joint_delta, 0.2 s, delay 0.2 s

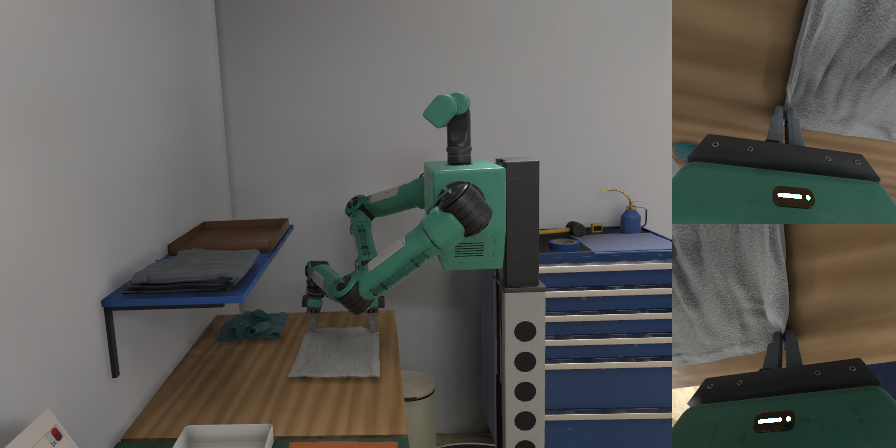R joints 72 41 -120 127 51 -67 98, 338 -162 15, 0 0 -100, 0 -100 0, 7. L joints 51 -10 -76 65 -141 87 70, 547 -180 16, 14 1 -99, 1 100 1, 4. Torso joints 685. Base. Camera 307 1869 753, 7 -98 -18, -100 -6 -5

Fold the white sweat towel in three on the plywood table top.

R523478510520532463524493 L503530516557508521506496 B500500500
